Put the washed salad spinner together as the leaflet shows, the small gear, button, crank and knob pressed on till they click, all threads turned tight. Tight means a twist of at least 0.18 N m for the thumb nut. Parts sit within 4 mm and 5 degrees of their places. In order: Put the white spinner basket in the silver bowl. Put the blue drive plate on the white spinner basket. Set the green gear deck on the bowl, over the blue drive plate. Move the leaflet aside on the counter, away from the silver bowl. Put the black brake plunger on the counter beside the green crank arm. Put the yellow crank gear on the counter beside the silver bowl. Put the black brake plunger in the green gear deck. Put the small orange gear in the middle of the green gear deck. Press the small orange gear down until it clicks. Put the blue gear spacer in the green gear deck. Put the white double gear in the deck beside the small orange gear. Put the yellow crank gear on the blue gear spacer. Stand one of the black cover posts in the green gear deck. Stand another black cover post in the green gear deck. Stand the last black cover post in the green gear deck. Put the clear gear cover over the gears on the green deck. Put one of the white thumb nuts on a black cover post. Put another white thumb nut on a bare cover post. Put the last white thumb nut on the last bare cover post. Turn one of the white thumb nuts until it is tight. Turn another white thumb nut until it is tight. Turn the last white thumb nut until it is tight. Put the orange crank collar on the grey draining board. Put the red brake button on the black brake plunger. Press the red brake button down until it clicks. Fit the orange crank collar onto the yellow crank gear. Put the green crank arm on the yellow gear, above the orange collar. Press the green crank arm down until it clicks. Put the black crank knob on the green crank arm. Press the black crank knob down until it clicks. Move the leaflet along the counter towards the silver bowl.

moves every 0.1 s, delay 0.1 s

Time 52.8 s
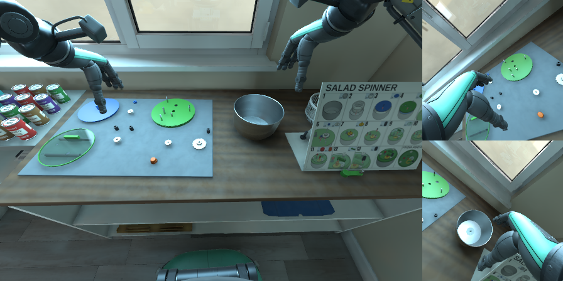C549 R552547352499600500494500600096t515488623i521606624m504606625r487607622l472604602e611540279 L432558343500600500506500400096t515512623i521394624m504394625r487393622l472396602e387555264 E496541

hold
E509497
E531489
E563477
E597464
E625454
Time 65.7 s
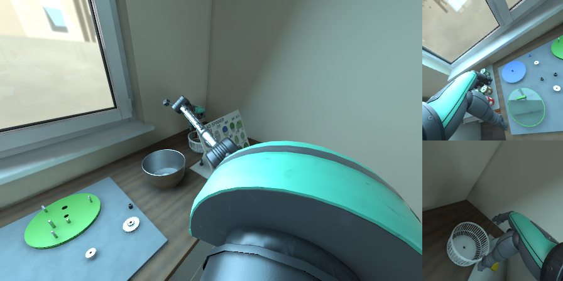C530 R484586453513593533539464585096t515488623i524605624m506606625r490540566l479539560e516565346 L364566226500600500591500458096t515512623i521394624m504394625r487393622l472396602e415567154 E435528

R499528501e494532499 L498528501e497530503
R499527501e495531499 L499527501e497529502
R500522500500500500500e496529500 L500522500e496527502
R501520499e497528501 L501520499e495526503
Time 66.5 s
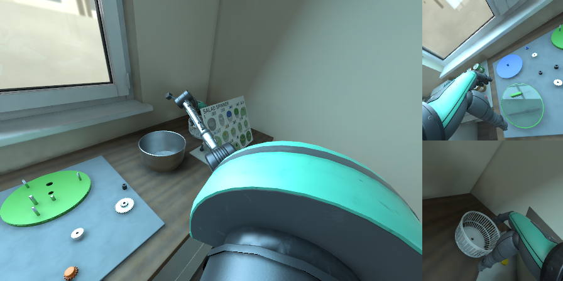C532 R493586449514593533539464585096t515488623i524605624m506606625r490540566l479539560e521570342 L371566223500600500590500457096t515512623i521394624m504394625r487393622l472396602e420570152 E435528

R501508500e493525501 L501508499e491520506
R501501500e495514500 L501500499500500501500
R500498499500500501500e497504500
hold
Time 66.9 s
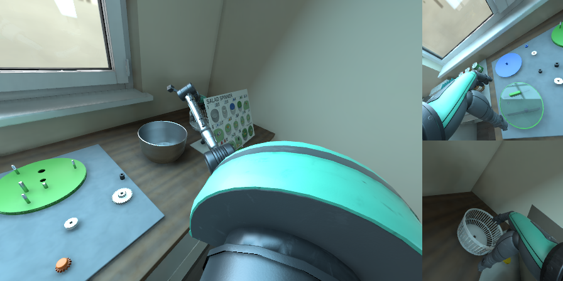C532 R497582448514593533539464585096t515488623i524605624m506606625r490540566l479539560e522572340 L375561221499600500590501457096t515512623i521394624m504394625r487393622l472396602e420570153 E435528

hold
hold
R498504502500502499500t500504501i500493501m500496500 L499502494500498499500e502495490
R496507503500504499500t500510501i500487501m500490500 L499501485500496500500e505489478
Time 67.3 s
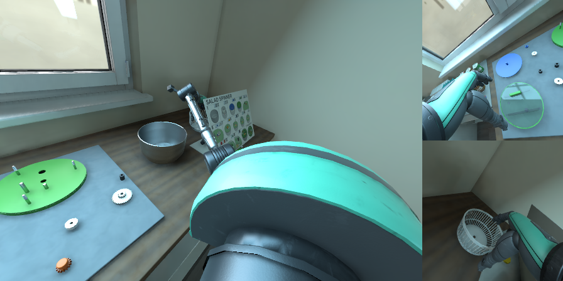C532 R497582448513593533540465585096t515488623i524605624m506606625r490540566l479539560e521572340 L375561221499600500590501457096t515512623i521394624m504394625r487393622l472396602e420570153 E435528

R496508504500506500500t500511501i500486501m500488500 L499500472500494500500e510483464
R496507503499507500500t500512500i500488500m500488500 L499501461500491500500e515484459
R496507503499507500500t500512500i500489500m500488500 L500501451500488500500e523480452
R495507503499507500500t500513500i500489500m500488500 L503501446500486499500e532475446
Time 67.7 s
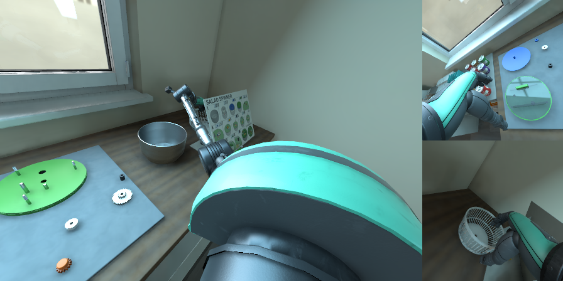C532 R495585449517594531547465581074t515501624i524589626m506593625r490540566l479539560e517569341 L374562209499600500594501467096t515512623i521394624m504394625r487393622l472396602e423564140 E435528

R496508503500506500500t500514500i500489500m500488500 L507499444500486499500e536480454
R497508502500505500500t500512500i500495500m500488500 L510500444500486500500e535499470
R498509502t500503500i500495500m500495500 L512501446500485500500e532517482
R498509502t500502500i500497500m500495500 L514501448500485499500e529524490
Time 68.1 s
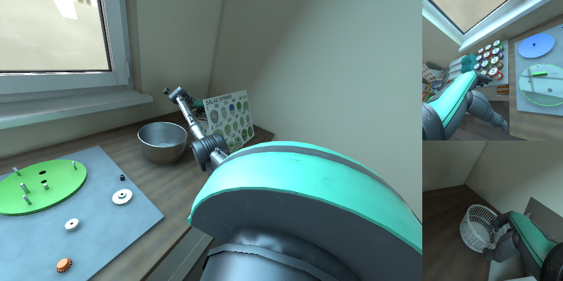C532 R493589450519594529553466577046t515517624i524578626m506578625r490540566l479539560e511565342 L377562186499600501599501486096t515512623i521394624m504394625r487393622l472396602e437559122 E435528

R498509502t500498500i500499500m500499500 L515501454499487499500e527518492
R499508501t500510499i499495499m500494499r500500499l500500499 L515501460499488499500e525511492
R500508500t500501500i500499500m500499500r499500500l500499500 L513501471499491499500e519506493
R501508500t500506499i500496499m500497499l500500499 L509501481499494499500e512503496
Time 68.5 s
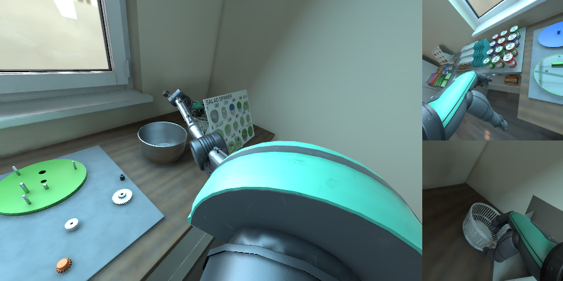C532 R492592451519594529553466577039t515520624i523574625m506574625r490540566l479539559e510565342 L383562169499600501600501504096t515512623i521394624m504394625r487393622l472396602e449567118 E435528

R500506500t500498500i500501500m500501500l500500501 L505501490499497499500e506501498
Ri500501500
Rr501500500
hold
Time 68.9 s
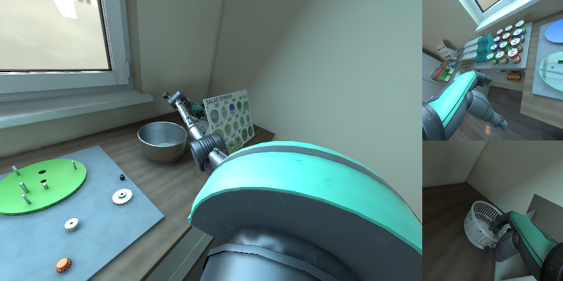C532 R493594451519594529553466577039t515520624i523574625m506574625r489540566l478539560e510565342 L385562165499600500600501508096t515512623i521394624m504394625r487393622l472396602e453568117 E435528

Rt500502500i500498500m500499500
Rt500505500i500495500m500496500
hold
Ri500496500m500496500
Rt500503500i500496500m500496500
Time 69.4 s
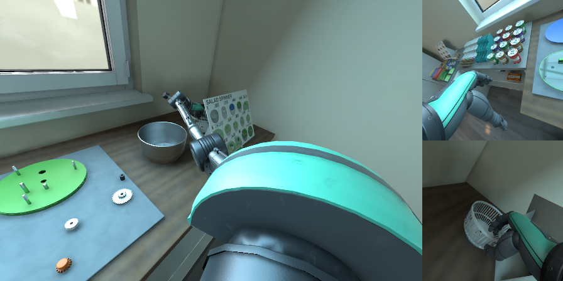C532 R493594451519594529553466577031t515524624i524569625m506570625r490540566l478539560e510565342 L385562165500600500600500508096t515512623i521394624m504394625r487393622l472396602e452568117 E435528

Ri500496500m500496500
Rt500503500i500496500m500496500
Rt500503500i500496500m500496500
Rt500503500i500496500m500496500
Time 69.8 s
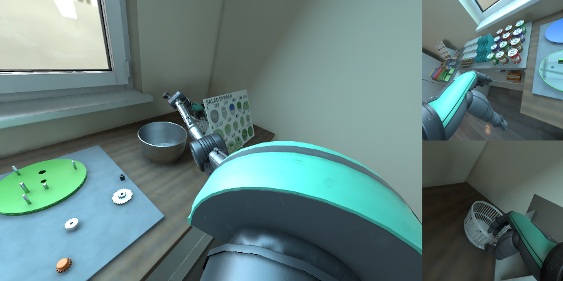C532 R493594451519594529553466577024t515526624i524565625m506566625r490540566l478539560e510565342 L385562165500600500600500508096t515512623i521394624m504394625r487393622l472396602e452568117 E435528

Rt500503500i500495500m500496500
Rt500503500i500495500m500496500
Rt499504500i500495500m500496500
Ri500495500m500496500
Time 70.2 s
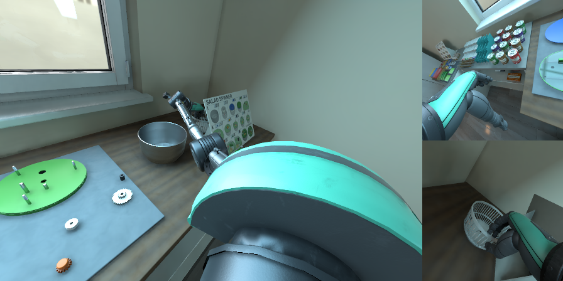C532 R493594451519594529553466577016t516530624i524559625m506561625r490540566l478539560e510565342 L385562165500600500600500508096t515512623i521394624m504394625r487393622l472396602e452568117 E435528

Rt500504500i500495500m500496500
Rt500504500i500495500m500496500
Rt500504500i500495500m500496500
Rt500504500i500500499m500496500
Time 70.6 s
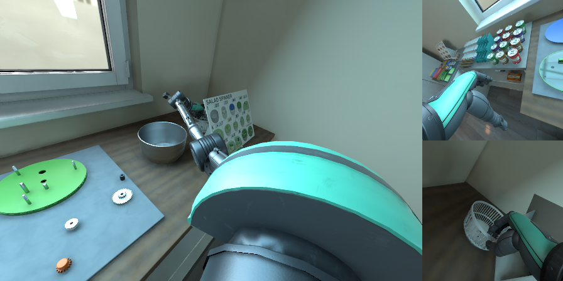C532 R493594451519594529553466577006t515534624i524554626m506556625r490540566l478539560e510565342 L385562165500600500600500508096t515512623i521394624m504394625r487393622l472396602e452568117 E435528

Rt500504500m500496500
Rt500501500i500500499m500498500
Rt501513495i498491498m500495497r500500499l500500498
Rt504528487i496483494m499488492r500500497l501500497
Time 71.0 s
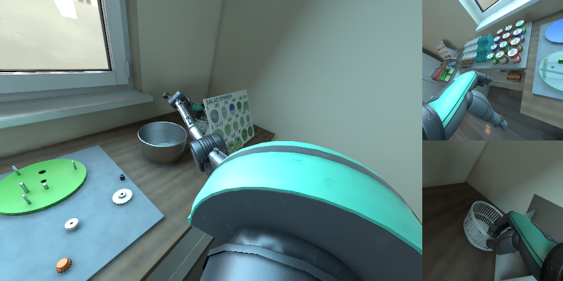C532 R493594451519594529553466577003t515536624i524554625m506553626r490540566l478539560e510565342 L385562165500600500600500508096t515512623i521394624m504394625r487393622l472396602e452568117 E435528

Rt506539478i494478490m499482488
Rr500500497l501501497
R500497500m499482489r500500497
R500493500l500500498
